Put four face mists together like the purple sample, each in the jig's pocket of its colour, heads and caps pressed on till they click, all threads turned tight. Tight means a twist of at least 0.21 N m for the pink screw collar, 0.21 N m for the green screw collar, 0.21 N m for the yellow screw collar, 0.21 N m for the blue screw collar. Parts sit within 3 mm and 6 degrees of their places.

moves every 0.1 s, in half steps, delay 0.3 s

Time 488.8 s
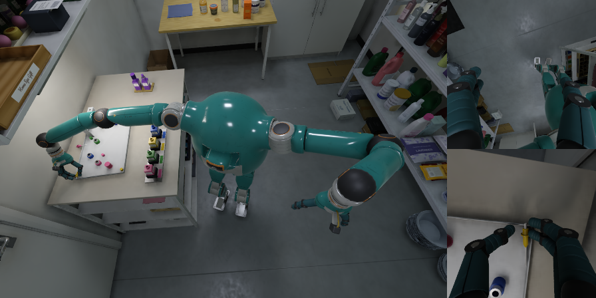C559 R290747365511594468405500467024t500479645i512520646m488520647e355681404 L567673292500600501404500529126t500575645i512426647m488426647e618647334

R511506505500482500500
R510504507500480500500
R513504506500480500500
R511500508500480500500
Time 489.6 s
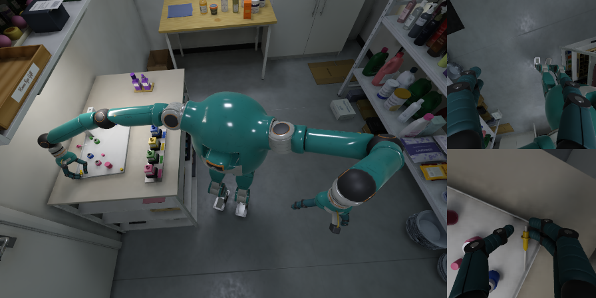C559 R295749368520594472419500441024t500479645i512520646m488520647e355682403 L567673292500600501404500529126t500575645i512426647m488426647e618647334

hold
hold
hold
hold
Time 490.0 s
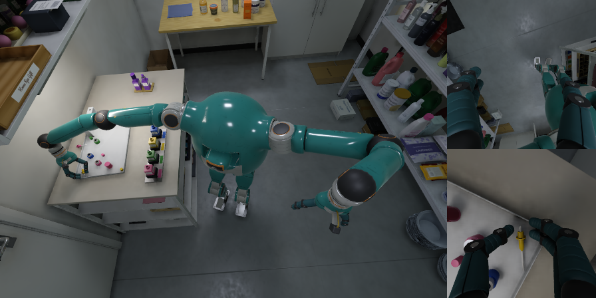C559 R295749368520594473420500440024t500479645i512520646m488520647e355682403 L567673292500600501404500529126t500575645i512426647m488426647e618647334

R499498504512498511500
R497498510525496523500i500500501
R498500516534496529500i500500501
R498502513534498529500
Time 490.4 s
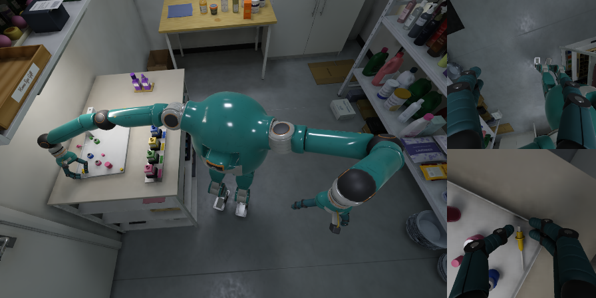C559 R295749369515597479420500440024t500479645i512520646m488520647e355680405 L567673291500600501404500529126t500575645i512426647m488426647e618647334

R498512506523498519500
R499520502510500510500
R499518502505500503500
hold
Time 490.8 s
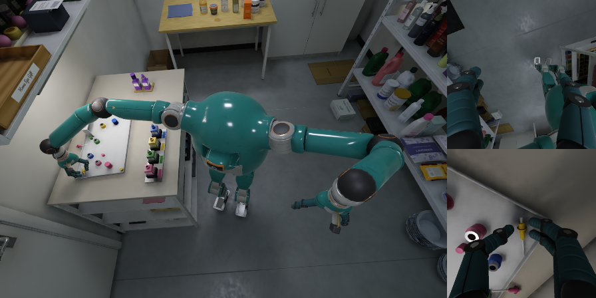C559 R294750372499600499422498438024t500479645i512520647m488520647e355670410 L567673292500600501404500529126t500575645i512426647m488426647e618647334

hold
hold
R500504500t500503501i500495500m500495500
Rt500504501i500494500
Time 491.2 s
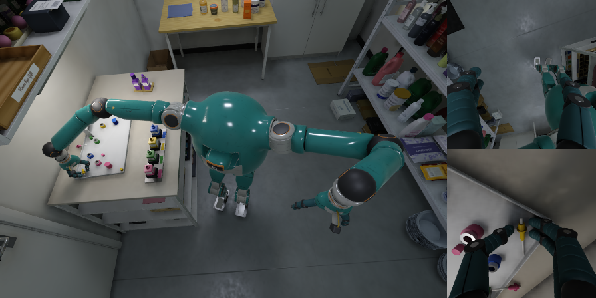C559 R294752372497600501421498438024t500479645i512520647m488520647e355671410 L567673292500600501404500529126t500575645i512426647m488426647e618647334

R500502500t500505500i500494499m500494499
Rt500506500i500494500m500494500
Rt500506500i500494500m500495500
Rt500501500i500498500m500495500
Rt500503499i500498499m500498499
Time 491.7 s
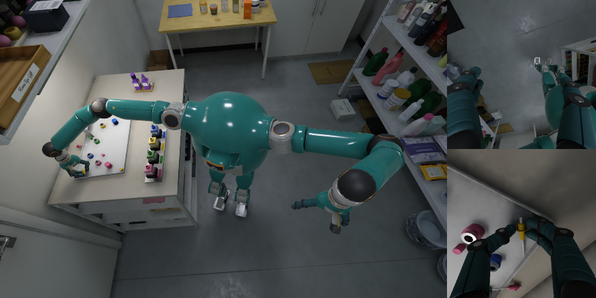C559 R294751372497600501421498438014t500483646i512514647m488514647e355671410 L567673292500600501404500529126t500575645i512426647m488426647e618647334

Rt500507497i500495498m500496498
Ri500495498
Rt500508497i500494497m500495498
hold
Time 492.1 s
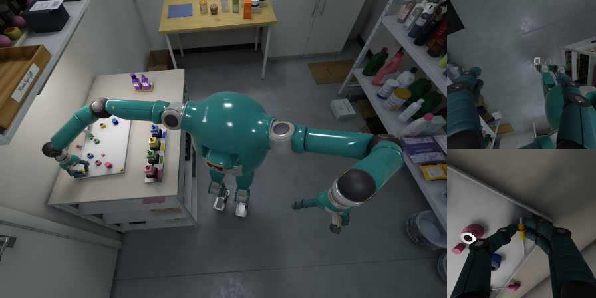C559 R294751372497600501422498438012t500484646i512513647m488512647e355671410 L567673292500600501404500529126t500575645i512426647m488426647e618647334

Ri500494498
R501500498
R500484500
R500462500
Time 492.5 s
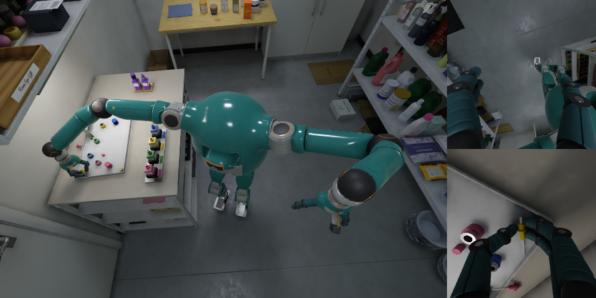C559 R294751372497600501422498438011t500485646i512512647m488512647e355671410 L567673292500600501404500529126t500575645i512426647m488426647e618647334

R500436500
R500420500
R498414499
R498420499
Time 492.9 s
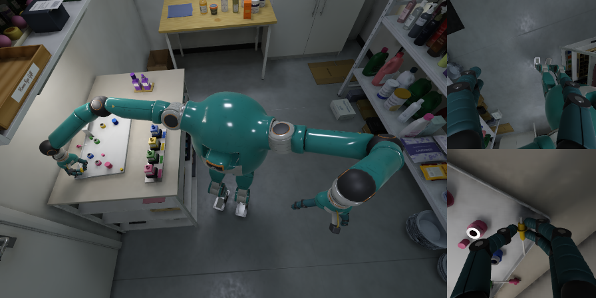C559 R294742372497600501422498438011t500485646i512512647m488512647e356667411 L567673292500600501404500529126t500575645i512426647m488426647e618647334

R499440502
R499458502
R500480500
R501494498
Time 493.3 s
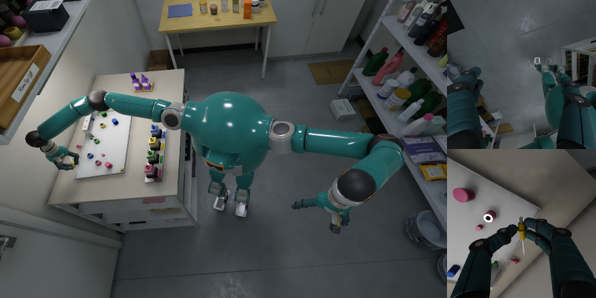C559 R294726373497600501422498438011t500485646i512512647m488512647e357660413 L567673292500600501404500529126t500575645i512426647m488426647e618647334

hold
R500500500
B499500499
B494497495
B485491488
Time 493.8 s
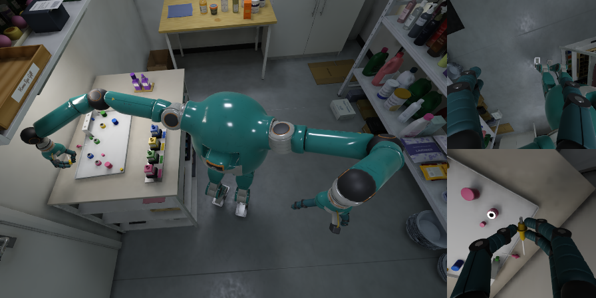C559 R294724372497600501422498438011t500485646i512512647m488512647e358660413 L567673292500600501404500529126t500575645i512426647m488426647e618647334

B474486480
B464481472
B456476466
B450473461
